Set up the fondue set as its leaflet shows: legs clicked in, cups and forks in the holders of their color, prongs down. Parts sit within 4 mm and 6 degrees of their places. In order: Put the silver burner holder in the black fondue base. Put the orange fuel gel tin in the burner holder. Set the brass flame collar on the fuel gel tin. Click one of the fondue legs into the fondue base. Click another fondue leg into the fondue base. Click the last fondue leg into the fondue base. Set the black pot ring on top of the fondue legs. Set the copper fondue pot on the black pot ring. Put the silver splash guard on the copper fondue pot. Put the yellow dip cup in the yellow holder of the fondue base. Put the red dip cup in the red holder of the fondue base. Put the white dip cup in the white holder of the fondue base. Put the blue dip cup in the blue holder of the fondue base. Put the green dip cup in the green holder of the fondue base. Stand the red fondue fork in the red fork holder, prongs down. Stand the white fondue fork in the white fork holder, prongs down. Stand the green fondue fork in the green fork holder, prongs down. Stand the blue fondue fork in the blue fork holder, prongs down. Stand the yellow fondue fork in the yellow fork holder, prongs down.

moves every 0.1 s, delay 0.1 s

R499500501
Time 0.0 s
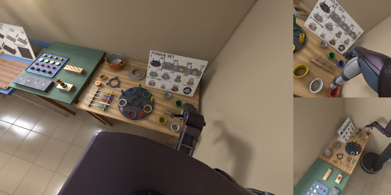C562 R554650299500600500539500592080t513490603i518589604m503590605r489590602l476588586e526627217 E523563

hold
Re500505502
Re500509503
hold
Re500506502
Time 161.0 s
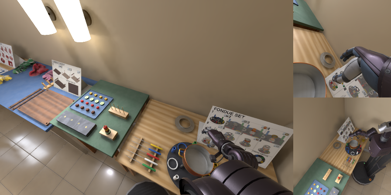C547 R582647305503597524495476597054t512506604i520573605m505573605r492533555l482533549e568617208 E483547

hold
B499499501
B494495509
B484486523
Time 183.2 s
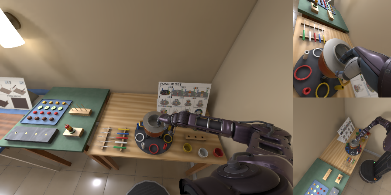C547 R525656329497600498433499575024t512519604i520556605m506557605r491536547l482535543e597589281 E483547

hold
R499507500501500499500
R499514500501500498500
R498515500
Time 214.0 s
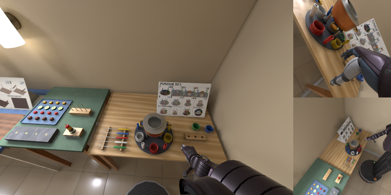C547 R562677292521598501475504597072t513497605i520581606m506582605r492534555l482533550e597601224 E483547

R558501514500515505500
R558502517500514505500
R557503518500514505500
R556504518500514505500
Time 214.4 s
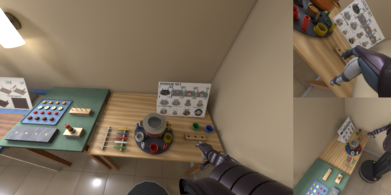C547 R585678297513599497495503600072t513497605i520581606m506582605r492534555l482533550e604592227 E483547

R556506517501515505500
R555509516502515505500
R553512514502515505500
R545516510502513503500
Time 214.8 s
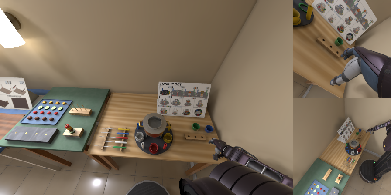C547 R607681303504600497514503599072t513497605i520581606m506582605r492534555l482533550e607589234 E483547

R535519506502511502500
R520518500502508501500
R510515496502506501500
R502509496
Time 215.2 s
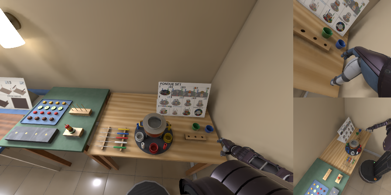C547 R622687305500600499529501596072t513497605i520581606m506582605r492534555l482533550e606592241 E483547

R499504498
R498500500500500499500
hold
hold
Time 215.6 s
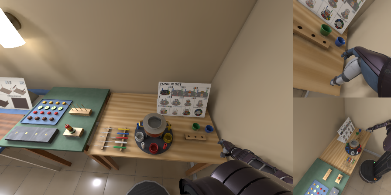C547 R623690304499600500531500595072t513497605i520581606m506582605r492534555l482533550e604595241 E483547

hold
B504499500
R499500500 B514495500
B528489500
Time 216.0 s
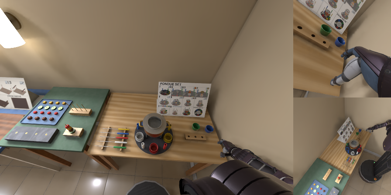C547 R623690305500600501531500595072t513497605i520581606m506582605r492534555l482533550e604595241 E483547

B541483501
B551480501
B556478501
B556478501
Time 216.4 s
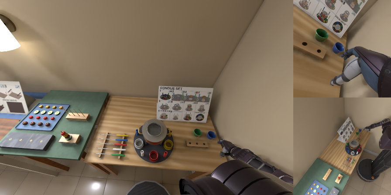C547 R623690306500600501531499595072t513497605i520581606m506582605r492534555l482533550e605596246 E483547

B550480501
B540485500
B527490500
hold
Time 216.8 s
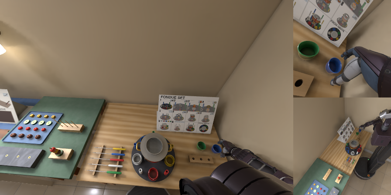C547 R622690304500600500531500595072t513497605i520581606m506582605r492534555l482533550e604595239 E483547

hold
hold
hold
hold
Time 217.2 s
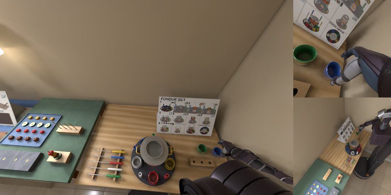C547 R623690304500600500531500595072t513497605i520581606m506582605r492534555l482533550e604595241 E483547

hold
hold
hold
hold
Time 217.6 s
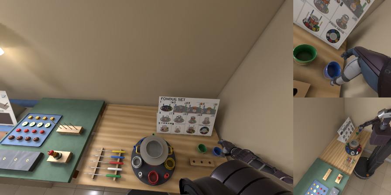C547 R623690304500600500531500595072t513497605i520581606m506582605r492534555l482533550e604595240 E483547

hold
hold
R499512500
R499524500
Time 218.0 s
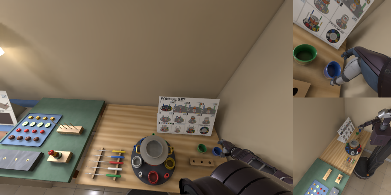C547 R623690304500600500531500595072t513497605i520581606m506582605r492534555l482533550e604595241 E483547

R499527500
R499519500
R499510500
hold
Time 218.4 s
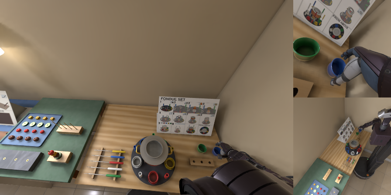C547 R623698304499600500531500595072t513497605i520581606m506582605r492534555l482533550e600602245 E483547

hold
hold
hold
Rt500505500i500495500m500494500
Rt500511500i500489500m500488500
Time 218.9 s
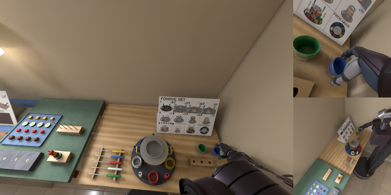C547 R623700304500600500531500595072t513497605i520581606m506582605r492534555l482533550e599603246 E483547

Rt500509500i500493500m500493500
Rt500504500i500499500m500498500r500500499
Rt500502500i500497500m500497500r499500500
Rt500502500i500499500m500497500r499500500
Rt500507500i500496500m500495500r500500499l501500499
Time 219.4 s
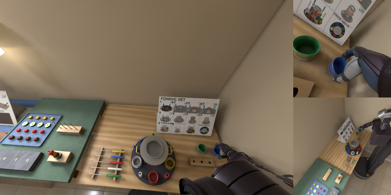C547 R623700304500600500531500595055t513506605i520574606m506573605r492534555l482533550e599603246 E483547

Rt500499500i500501500m500499500r501500500l501500500
Rt500504500i500499500m500498500l500500499
Rt500508499i500497499m500495499r500500498l500500498
R498497500t500511499i499495500
R497489501500497499500m500494499l501500498
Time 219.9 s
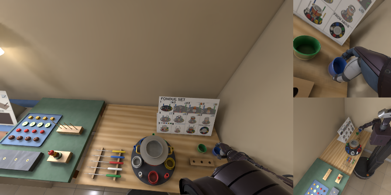C547 R623700304500600500531500595050t513508605i520571605m506570605r492534554l482533549e599603246 E483547

R494479502500492499500t500511499i500494500m500493499r500500498l501500498
R485472506500486500500t500508500i500495500m500494500r500500498
R476471510499481500500t501507500i500496500r500500498l500500498
R469475514499479500500t501506500i500497500m499496500r500500498l500500498
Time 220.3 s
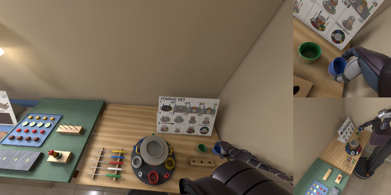C547 R620692306500600500519500598049t512508605i520571606m506570605r492534552l483533546e603597244 E483547

R465480515500479500500t501505500i500498500r500501498l500501499
R463483516500479501500t500505500i500499500r500501499
R461485517500479501500m500497499
R461487518500479500500t500506500i500498500r500501501l500500501
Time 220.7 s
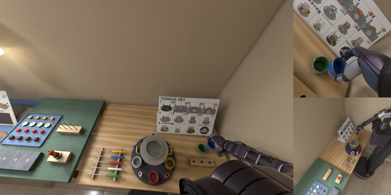C547 R609685311500600500495500600050t513508605i520571606m505570606r492534550l482534545e608588248 E483547

R460489518500479500500t500508500i500497500m500496499r500501500
R461490517500479500500t500510499i500496500m500495499r499501499l500500499
R461491517500478501500t500511499m500494499r499501498
R461492516500479501500t500510499
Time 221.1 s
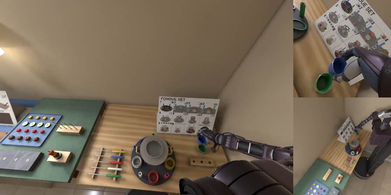C547 R592681319501600500464500593049t513508605i520571606m505570605r492535550l482534545e609583258 E483547

R460492516500479500500t500508499m500495499r500501498l500501499
R459492514499479500500t499506500i500497500r500500499
R459493512499478500500t499505500i500498500m500497500r500500501
R459493511500479500500t500504500i500499500r500499502l501499501
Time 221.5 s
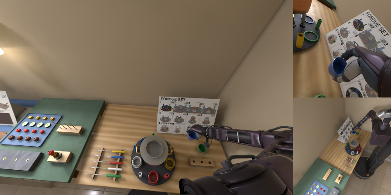C547 R579679324500600500442500581049t513508604i520571606m505570605r491536548l482535544e606580271 E483547

R458494510500479500500r500499503l501499502
R458494509500479500500t501506500i500498500
R458494509500479500500t500507500m500496499
R458495507500479500500t500509500i499497500m500495499r500500499
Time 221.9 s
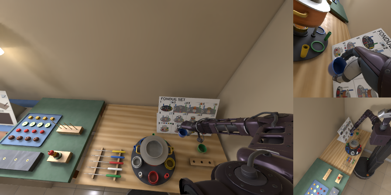C547 R561676329500600500419500559050t513508605i520571606m505570606r491535551l482534546e601578283 E483547

R457495506500478500500t500508500l500500499
R457495504499479500500r500501498
R457496502499479500500t500508499
R457496501500479500500t500510499i500496500l500500499
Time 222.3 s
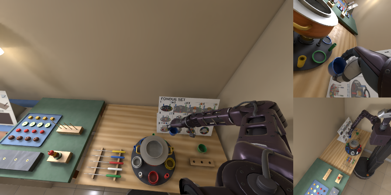C547 R547675331500600500407500537049t513508605i520571606m505570605r492535550l482534545e593577294 E483547

R457497500500479500500m500494499r500500498l500501499
R456497498500479500500t500509500m500495499
R456498496500479500500t500507500i500497500r500500499
R456499495500479500500t500505500i500498500m500496500r500500501
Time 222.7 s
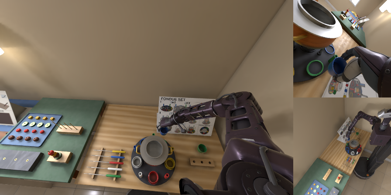C547 R529674331500600500400500506049t513508605i520570606m506570605r492535548l482535544e582576304 E483547

R457500495500479500500r500500502l501499501
R457503494500479500500t500506500e465510514
R458505493500479500500t501507500m500496499
R460510491500479500500
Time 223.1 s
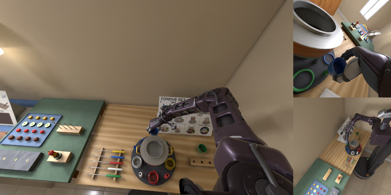C547 R515674330500600500402500481050t512508605i520571606m506570606r492535549l482534545e569578311 E483547

R462514489500479500500
R468522487500479500500t500510499i500496500m500495499r500500499
R476527485501480500500t500511499m500494499l500501499
R486529485501482500500i500495500r500501498
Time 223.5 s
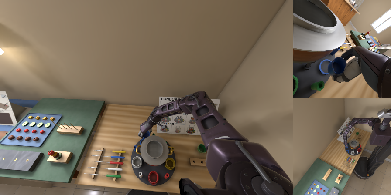C547 R501680326500600500411500454049t513508605i520571606m506570605r492535550l482534545e554585314 E483547

R494527487500485500500t500509500i500496500
R500521490500489500500t500507499i500497499m499495499
R501514493500492500500t500505500i499498500m499496500
R501506496r500499501l500499501
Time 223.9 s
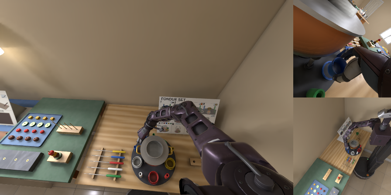C547 R497691322500600500423500436049t513508605i520570605m505569605r492536548l482535544e544596310 E483547

R500502498t500505500i500499500m500497499r500499502l500499502
Rt500504500r500499503
Rt500506500i500498500
Rt500507500r500500501
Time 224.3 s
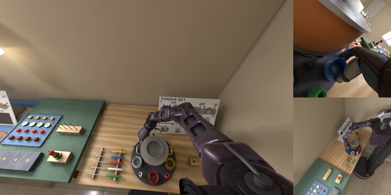C547 R498692321500600500425500434050t513507605i520571605m505570605r492535550l482534545e542597309 E483547

R499503499501500500500t500509500i500497500m500496500r500500499
R499510498l500500499
R499515497t500509499m500495499r500500498
R499513498i500496500l500501498
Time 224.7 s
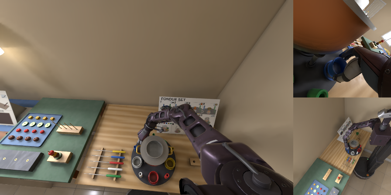C547 R497694321500600500425500434049t513508605i520571605m505570605r492535550l482534546e541598309 E483547

R499508499t500508499r500501498
hold
R499501499t500505500i500498500m500496500r499500500l501500500
Rt499504500i500499500m500497500r500499502l501499501
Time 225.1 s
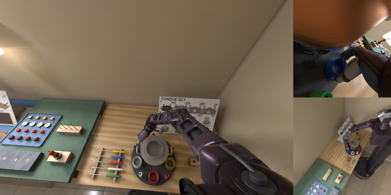C547 R498698321500600500425500434049t513508604i520570606m505570605r492536548l482535544e539602306 E483547

Rt499503500l501499502
Rt500503500m500498500
Rt500501500i500499500m500499500r500500499l500501500
Rt501499500i500501500m500501500l500500499
Rt500497500i500503500m500503500l500500499
Rt500495500i500506500m500505500r500501499l500500499
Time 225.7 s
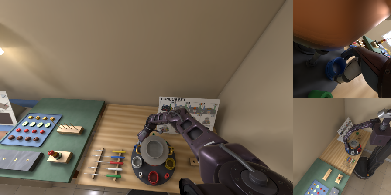C547 R497698321500600500425500434051t512506604i520571606m505570605r492535549l482535545e538602306 E483547

Rt500490500i500510500m500511500r500500502l500500501
Rt500492500r500500502l500498502
Rr500499505l500499505
R500498499t500499500
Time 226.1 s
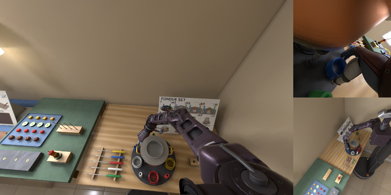C547 R497698321500600500425500434069t512498605i520580606m506580606r492535550l482534545e538602306 E483547

R499491500r500499504l500500503
R498482503500501499500
R494477511500505499500
R491476519500510500500l501500501
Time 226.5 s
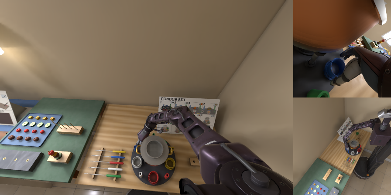C547 R497695321500600501425501434072t512497605i520581606m506582605r492534555l482533549e540599308 E483547

R496476524500514500500
R507475522500515500500
R524477515500516500500
R539481506500518500500
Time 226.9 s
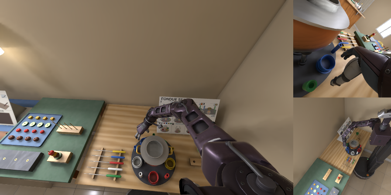C547 R497685330501600501415501447072t512497605i520581606m506582605r492534555l483533550e545592312 E483547

R551486497500520500500
R554490490500520500500
R555494487500520500500
R555496486500520500500
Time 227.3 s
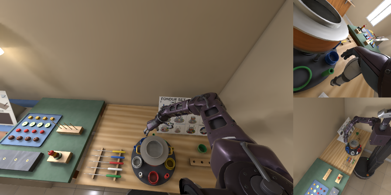C547 R514680330501600500405501470072t512497605i520581606m506582605r492534555l483533550e565584311 E483547

R555497485500521500500
R555498485500521500500
R555498486500521500500
R556500486500520500500
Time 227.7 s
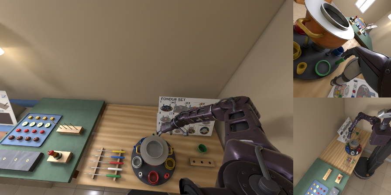C547 R535678325501600500400501498072t512497605i520581606m506582605r492534555l483533550e584580301 E483547

R555500486500520500500
R555501486500520500500
R554501487500521500500
R555503487500521500500
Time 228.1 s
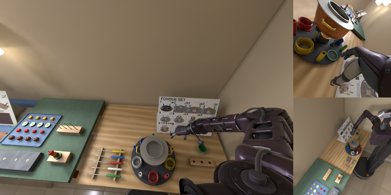C547 R556678319501600500403501525072t512497605i520581606m506582605r492534555l483533550e598578287 E483547

R555504487500521500500
R554505487500520500500
R552508487500520500500
R550512488500520499500
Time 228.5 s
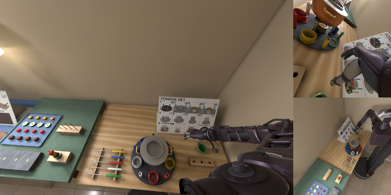C547 R578680314500600500414501551072t512497605i520581606m506582605r492534555l483533550e605577276 E483547

R544516489500518499500
R533518492500515500500
R520519494500511500500
R509516497500508499500
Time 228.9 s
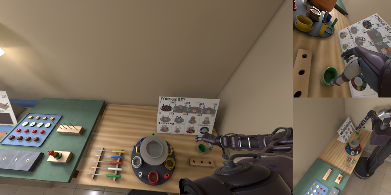C547 R595686310500600499428501570072t512497605i520581606m506582605r492534555l483533550e606581271 E483547

R502510498
hold
hold
hold
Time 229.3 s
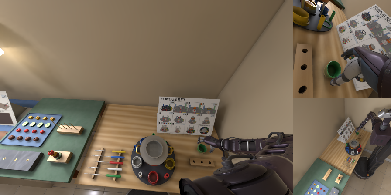C547 R598690309501600499434501575072t512497605i520581606m506582605r492534555l483533550e604585270 E483547

R499499500
hold
R498499501
hold
hold
R499499500
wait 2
R499513500501500501500
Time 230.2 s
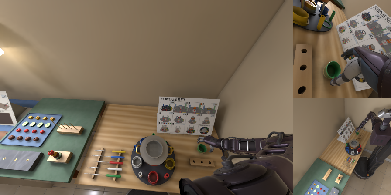C547 R598690310501600499433501575072t512497605i520581606m506582605r492534555l483533550e604585271 E483547

R499525500
R498528500501501501500
R499520500
R499511500500500500500
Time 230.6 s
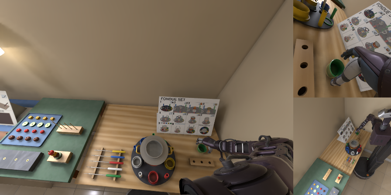C547 R598697310500600500434500575072t512497605i520581606m506582605r492534555l483533550e600593271 E483547

hold
R499500500
hold
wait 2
Rt500506500i500495500m500494500
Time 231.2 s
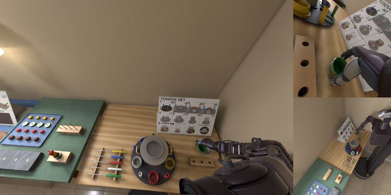C547 R598700310499600500434500575072t512497605i520581606m506582605r492534555l483533550e597597271 E483547

Ri500498500m500499500
Rt500506501i500498500m500497500l500500499
Rt500503500i500497500m500496500l499500500
Rt500503500i500496500
Rt500501500m500495500
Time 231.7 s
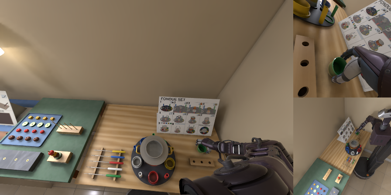C547 R598700310499600500434500575061t513504605i520577606m505577605r492534555l482533550e597597271 E483547

Rt500502500i500496500m500495500l501500500
Rt500503500i500496500l501500500
Rt500502500i500496500m500497500
Rt500502500
Rt500499500i500500499
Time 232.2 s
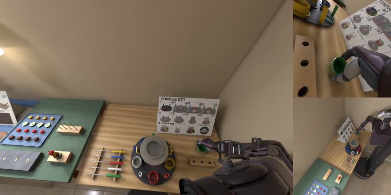C547 R598700310500600500434500575053t513506605i520571605m505571605r492534555l482533550e597597271 E483547

Rt500505500i500498500m500497500l500500499
Rt500510499i499496500m500495499r500500498l500500498
Rt500511499i499495500m500494499
R499497500t501512499i499493500m500493499r500500497l501500498
R497485500500498500500m500492498l501500498
R493472501500496500500t500509500m500493499r500500498
